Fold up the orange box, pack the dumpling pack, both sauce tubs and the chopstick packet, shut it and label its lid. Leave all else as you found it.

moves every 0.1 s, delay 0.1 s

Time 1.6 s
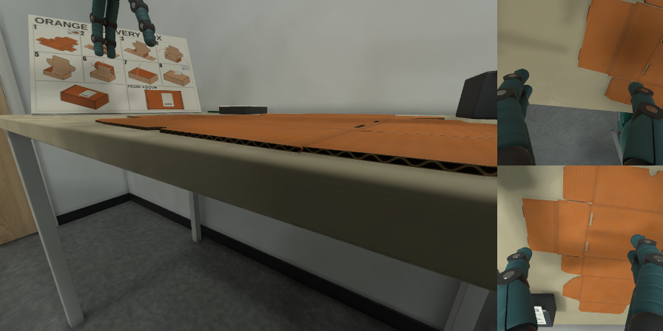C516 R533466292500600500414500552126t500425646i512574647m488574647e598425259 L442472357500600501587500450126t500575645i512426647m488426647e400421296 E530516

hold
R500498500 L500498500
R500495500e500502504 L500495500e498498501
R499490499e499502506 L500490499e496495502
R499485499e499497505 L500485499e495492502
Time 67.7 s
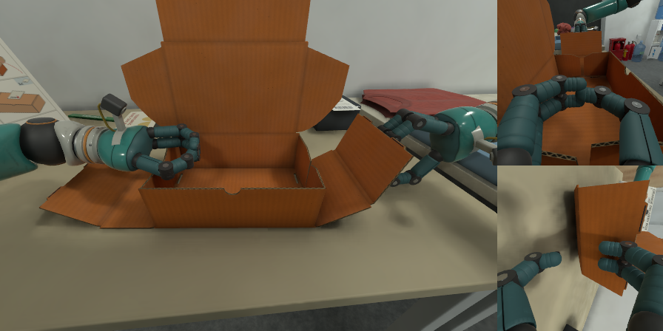C535 R556549320411545499455411500043t500469630i512530631m488529631e622503250 L481545320599510501500511401000t500503626i512499629m488499629e396522252 E500535

R468500500
R469500500e495502505
R469498500500500498500e496498507
R470496501500501495500e496495509
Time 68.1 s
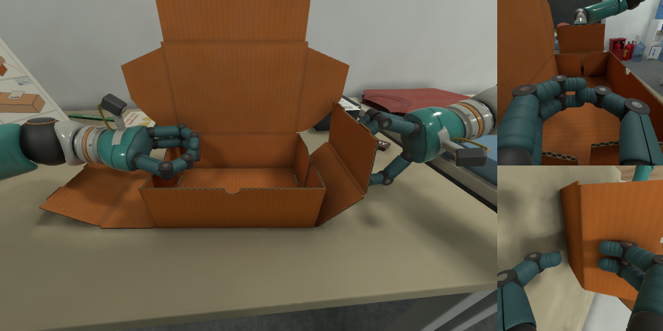C535 R543548319410545499455410500043t500469630i512530631m488529631e619505252 L481545320599510501500511401000t500503626i512499629m488499629e396522252 E500535

R471496501500500490500e497487514
R474496501500500485500e497478520
R476497501500500480500
R478498501500500476500m500499500
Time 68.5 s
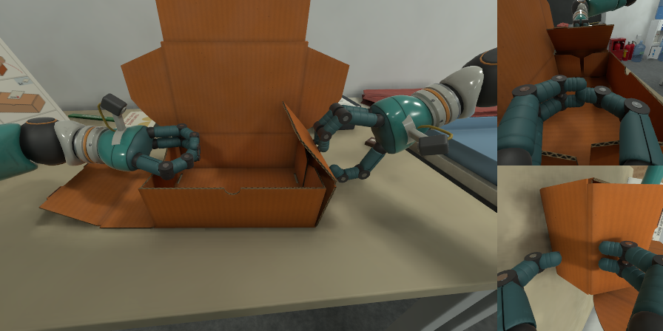C535 R531547319417556500444417500044t500469630i512530631m488530631e618499258 L481545320599510501500511401000t500503626i512499629m488499629e396522252 E500535

R481502501500500474500
R484506501500500473500
R489509501500500472500
R492511502500500473500
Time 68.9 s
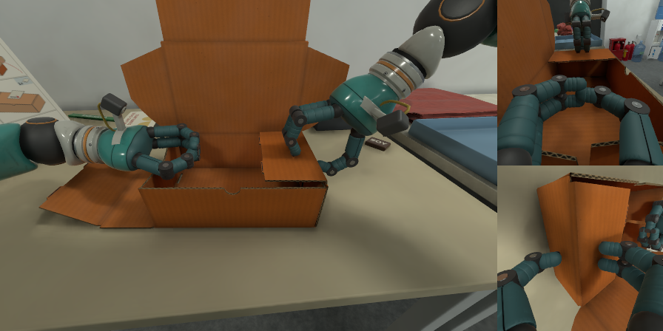C535 R524547319443582500418443500043t500469630i512529630m488529630e611487271 L481545320599510501500511401000t500503626i512499629m488499629e396522252 E500535

R495513502500500476500
R498514502500501480500
R500513502500501486500
R500511501500500492500
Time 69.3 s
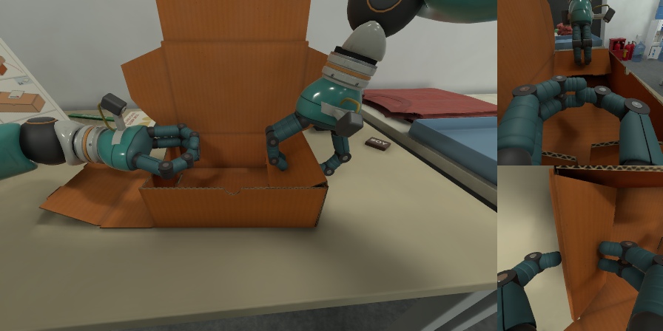C535 R523553319476597500403476500043t500469630i512530630m488529630e598481281 L481545320599510501500511401000t500503626i512499629m488499629e396522252 E500535

hold
R500502501
Rt500501500
hold
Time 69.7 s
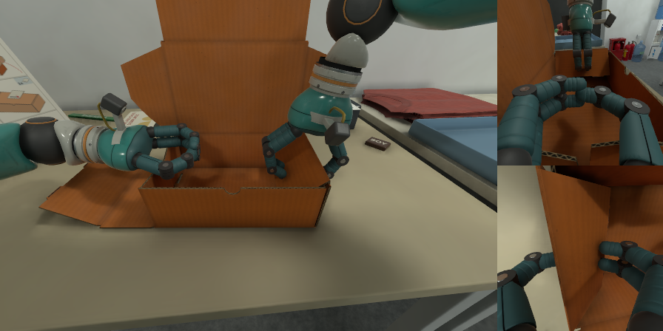C535 R523555319483599500401483500043t500469630i512530631m488529630e595481283 L481544320599510501500511401000t500503626i512499629m488499629e396522252 E500535

hold
hold
R499502502i500499500
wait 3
R500502502501500501500t500506498i500495499m500496499e502497499
R501503502503501502500t500512496i500491497m500491497
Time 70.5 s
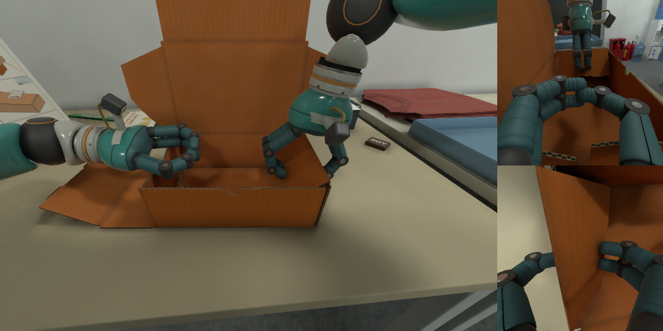C535 R523555319483598500402483500043t500469630i512530631m488529631e595482283 L481545320599510501500511401000t500503626i512499629m488499629e396522252 E500535

R502503502504501504500t500516493i500487495m500487495
R502504502505501505500t500514495 L499509499
R501503502507502506500t500512496i500491498m500492498
R500502502508502508500t500510497i500494499m500494499
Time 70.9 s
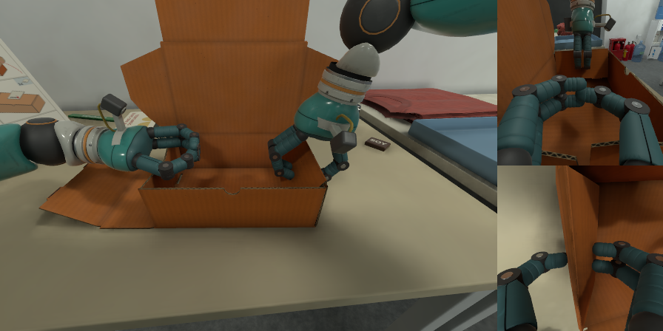C535 R524557320478597506402478500025t500478626i512520627m488520627e599482280 L481545320599510501500511401000t500503626i512499629m488499629e396522252 E500535

R501503503509503510500t500510498i500493499m500494499
R501505503510503512500t500510498i500491498m500492498
R501505503510504511500i500490497m500490497
R500505503509504510500t500508499i500489496m500489495
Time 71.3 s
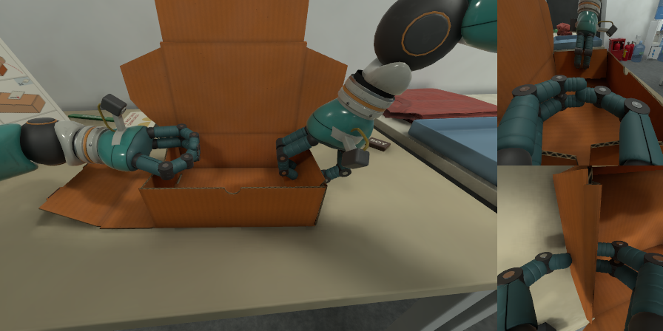C535 R525557320466592520406465500021t500482625i512520629m488520629e607484274 L481545321599510501500511401000t500503626i512499629m488499629e396522252 E500535

R500505503507503509500m500488494
R500505503506503508500t500507501
R500505503506504508500
R500505503506504508500t500505503m500487493
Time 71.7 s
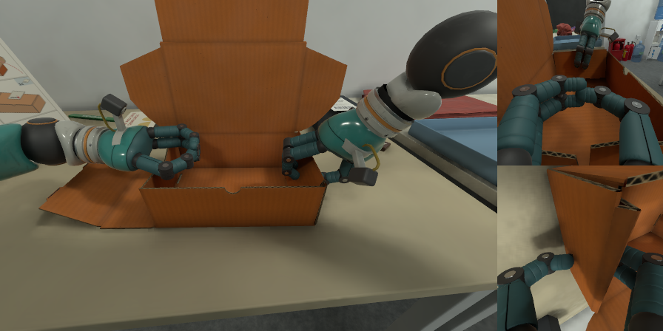C535 R526557321456584532411454499018t500484623i512519629m488520631e613488268 L481545321599510501500511401000t500503626i512499629m488499629e397522252 E500535

R499505503505503507500
R499505503503503505500t500503504i500489495m500485491
hold
R499506503
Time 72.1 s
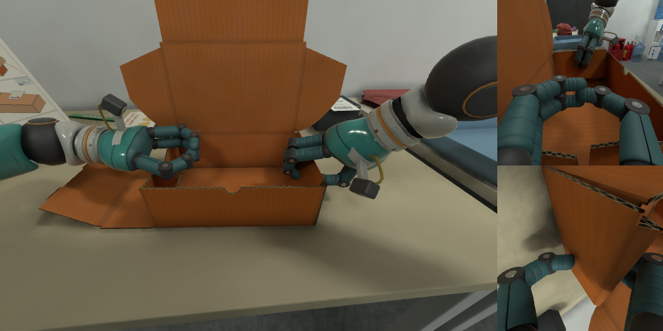C535 R526557321451578540415447499018t500485622i512519630m488521632e616491264 L481545321599510501500511401000t500503626i512499629m488499629e397522253 E500535

hold
Rt500502505i500489494m500484489
R499507503
R499508503t500502506
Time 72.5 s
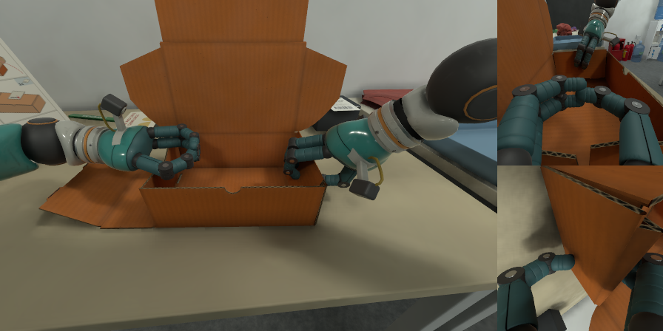C535 R526557321451577540415447499018t500485622i512519629m488521632e616492264 L481545321599510501500511401000t500503626i512499629m488499629e397522253 E500535

R499509503
R499510503
R499511503t500501507m500485489
R499512503
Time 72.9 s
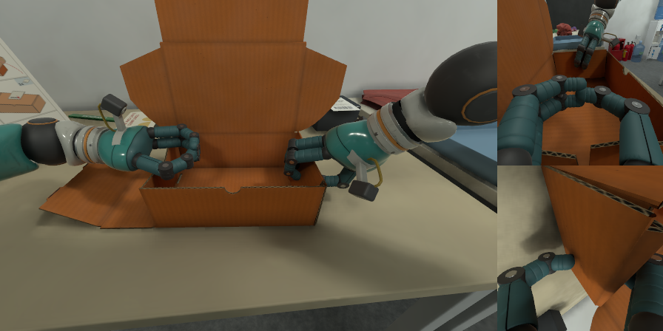C535 R526558321451577540415447499016t500485623i512518628m488520630e616492264 L481545321599510501500511401000t500503626i512499629m488499629e397522253 E500535

R499512502
R499511502t500503504i500494498m500487492
hold
Rt500508497i500495499m500491498
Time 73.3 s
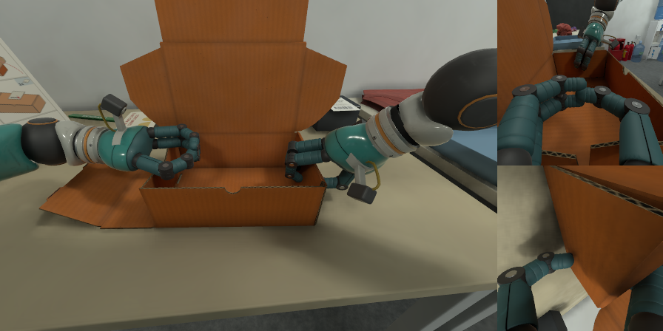C535 R526559322451577541415447499015t500484625i512515626m488518627e616493264 L481545321599510501500511401000t500503626i512499629m488499629e397522253 E500535

hold
hold
R498508501t500505500m500490496
R497508500
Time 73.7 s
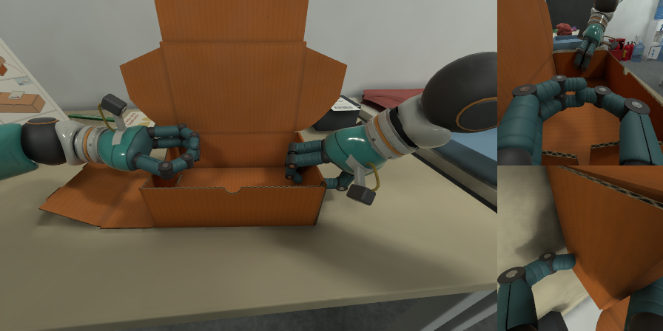C535 R526560322451577541415447499013t500486623i512515627m488519629e616493263 L481545321599510501500511401000t500503626i512499629m488499629e396522253 E500535

R497509500
R497510500
hold
R497511500
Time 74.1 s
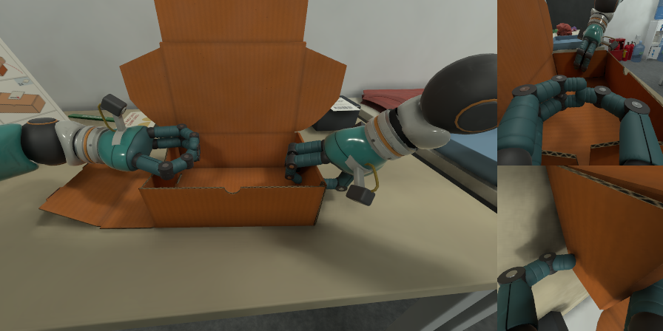C535 R526560322451577541416446499013t500486623i512515627m488519629e616494263 L481545321599510501500511401000t500503626i512499629m488499629e397522253 E500535

hold
hold
R497508500
R497505500
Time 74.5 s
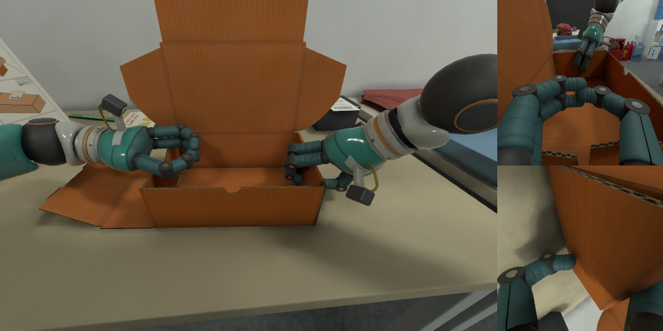C535 R526560322451577541415447500013t500487623i512515627m488519629e616494264 L481545321599510501500511401000t500503626i512499629m488499629e397522253 E500535

R497501500
R497497500
R497495500
R498494501t500509498i500493498m500488496
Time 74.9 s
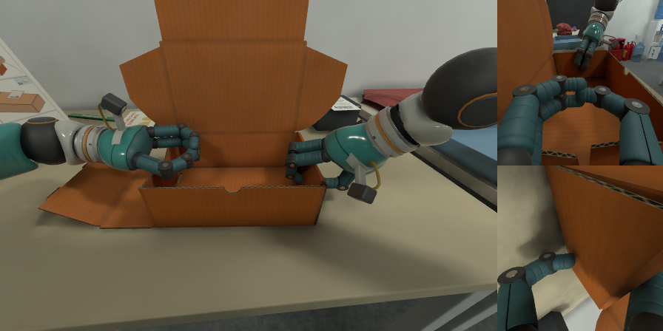C535 R526559321451578540415447500013t500486625i512514628m488518629e616493263 L481544320599510501500511401000t500503626i512499629m488499629e396522252 E500535

hold
Rt500510497i500492497m500487495
hold
hold
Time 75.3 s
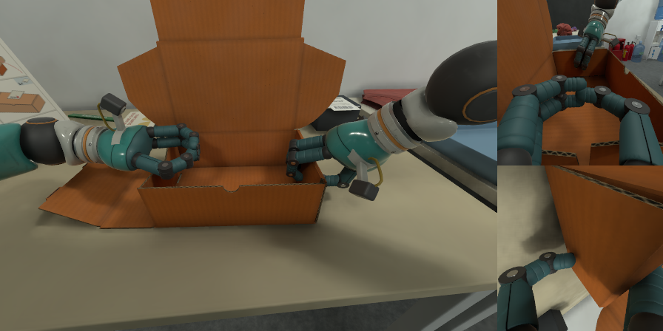C535 R526558321451577540415447500012t500486626i512513629m488517631e616492263 L481545320599510501500511401000t500503626i512499629m488499629e396522252 E500535

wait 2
R498502501
R498503501
R497505501
R497506501
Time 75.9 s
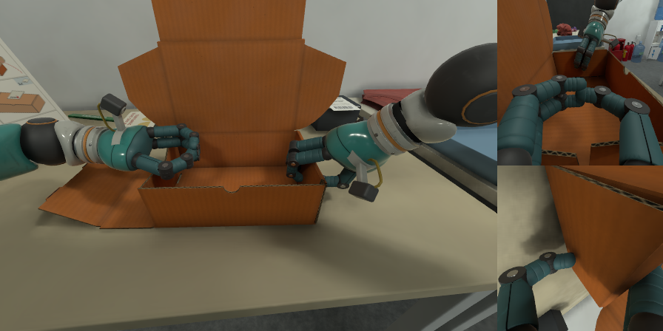C535 R526559321451577540415447500012t500486626i512513629m488517631e616492263 L481545320600510501500511401000t500503626i512499629m488499629e396522252 E500535

R497507501
R497508501
R497509501
R497510501
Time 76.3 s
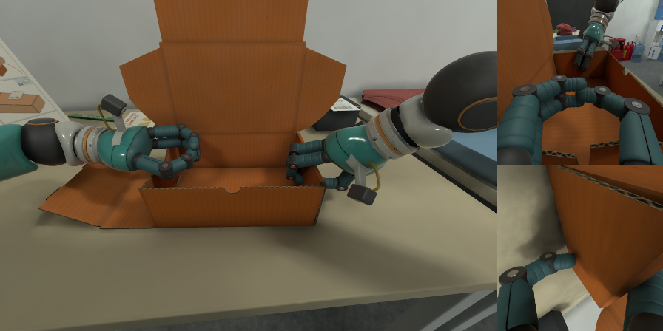C535 R526560322451577541416447499010t500487625i512512629m488517631e616493263 L481545321600510501500511401000t500503626i512499629m488499629e397522252 E500535

hold
R496510501
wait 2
R497510500t500507500i500495498m500490495
Rt500504501i500497499m500493496
Rt500502502i500499499m500494497
R497511500t500501503i500499500m500495498
R498512500t500500503i500500501m500496498
R498514500t500499504
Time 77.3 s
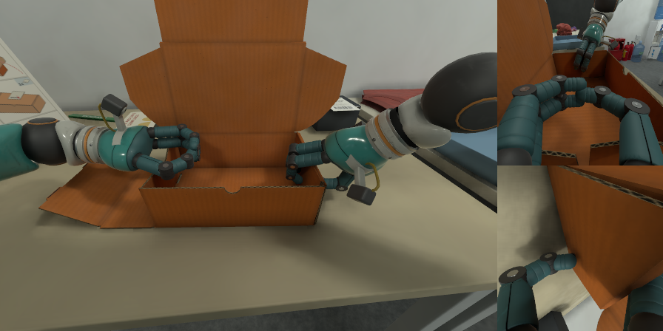C535 R526560322451577541416446500011t500487624i512514628m488517630e616493263 L481545321599510501500511401000t500503626i512499629m488499629e397522253 E500535

R498516500i500500501m500497499
R498517500t500499504i500499500
R498518500
R499518500t500499503i500498499m500498499
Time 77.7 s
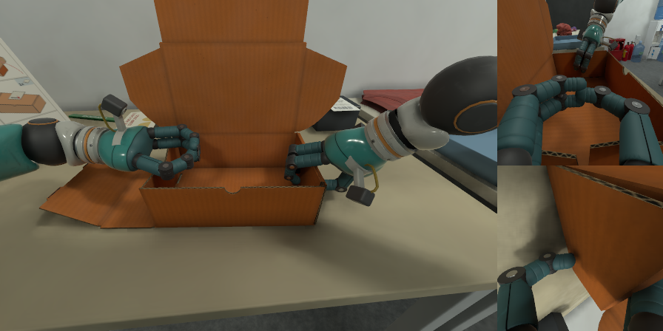C535 R526561322451577540416446500014t500486625i512517630m488517630e616494264 L481545321599510501500511401000t500503626i512499629m488499629e397522253 E500535

R499517500
hold
hold
R499512501t500500501i500498500m500499500
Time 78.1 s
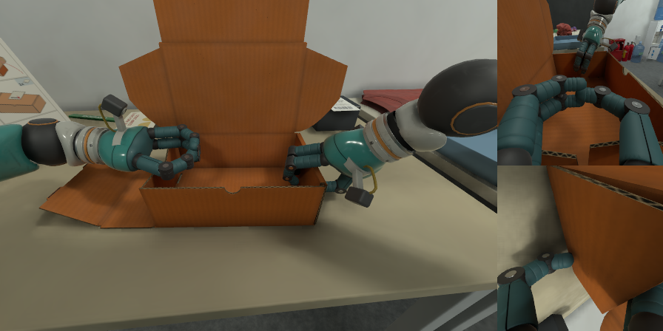C535 R526561322450577540416446500017t500484626i512519630m488517630e615494264 L481545321600510501500510401000t500503626i512499629m488499629e397522253 E500535

R499508501t500501500i500499500m500500501
R499504501t500499500i500501500m500502500
R499500501500499499500t500497500i500503500m500503500
R499498501498498497500t500496500i500504500m500505500
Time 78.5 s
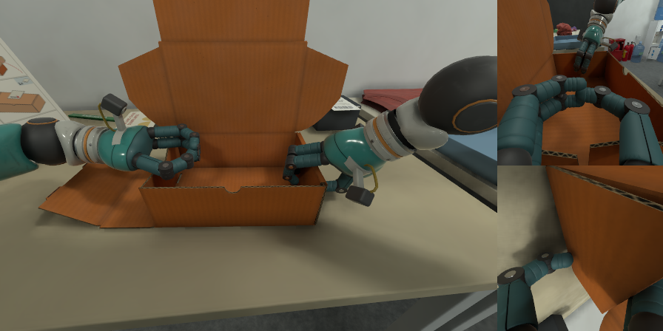C535 R526561322451578539416446500018t500483627i512520630m488518631e616494263 L481545320599510501500510401000t500503626i512499629m488499629e396522252 E500535

R500496501496498496500t500491502i500509500m500509500
R500492500492496492500t500490502m500510500e490478517
R500486499487494486500t500491502
R499476499483493482500
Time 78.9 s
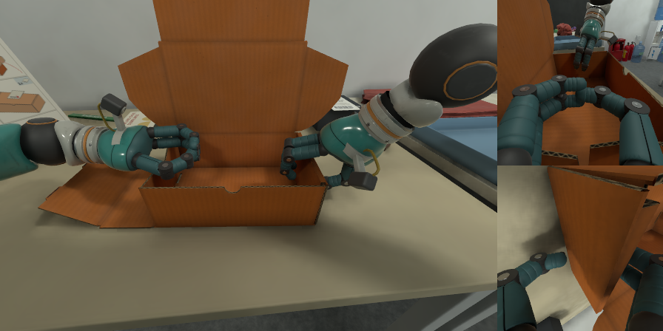C535 R526558321457585530411455500036t500474628i512527630m488527631e613488268 L481545320600510501500510401000t500503626i512499629m488499629e396522252 E500535

R499470497481493480500t500497501
R500469497483494483500 L499509499498500497500
R500473498487496487500
R500485499493498493500
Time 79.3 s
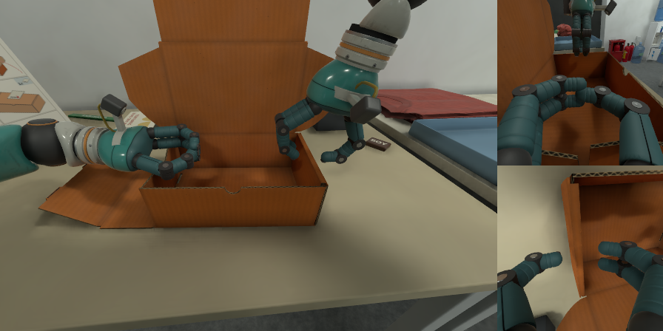C535 R527545319479598504402479500042t500470629i512529630m488529631e602475279 L481545320600509501500510401000t500503626i512499629m488499629e397522252 E500535

hold
R500502501
hold
hold
R496502501
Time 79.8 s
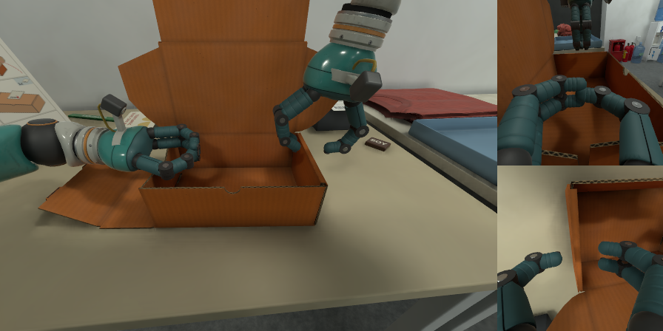C535 R526542319482598500402482500042t500470629i512529630m488529631e599472282 L481545320600509501500510401000t500503626i512499629m488499629e397522252 E500535

R492502502500500501500
R488502502500500502500
R486503502499499503500
R484503502499499503500
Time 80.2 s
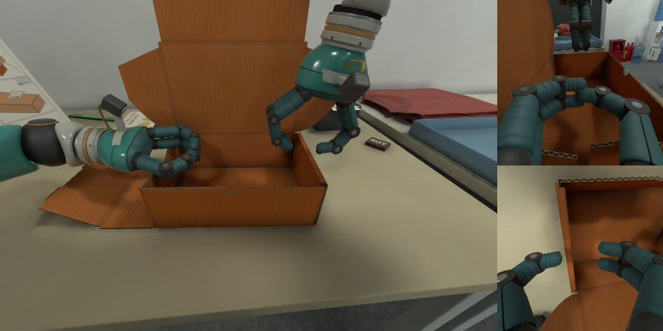C535 R523543320481598500402481500042t500470629i512529630m488529631e597473283 L481545320600509501500510401000t500503626i512499629m488499629e397522252 E500535

R485503503500500503500
R487504502500500503500
R491507502
R495510501
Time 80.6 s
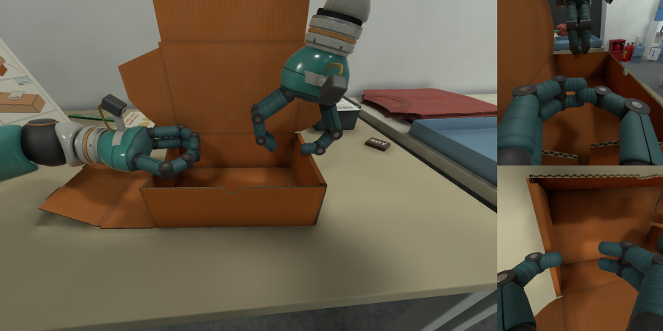C535 R517543321477597500403477499042t500470629i512529630m488529631e594475284 L481545320600510501500510401000t500503626i512499629m488499629e397522252 E500535

R497514500
R498516500t500499502
R498516500t500499504
R498516500499499502500
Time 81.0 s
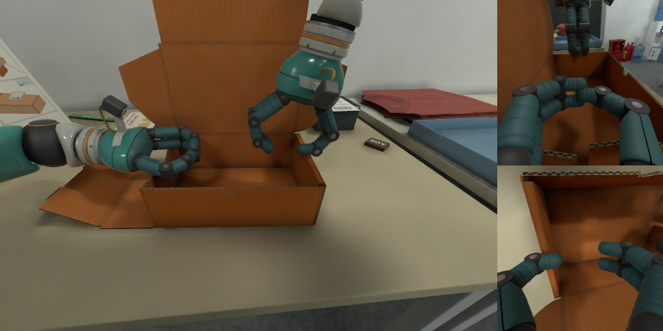C535 R516544321478598500402478499042t500470626i512529630m488529631e592476285 L481545321600509501500510401000t500503626i512499629m488499629e397522253 E500535

Rt500499506
Rt500498507
R498515500
Rt500498507
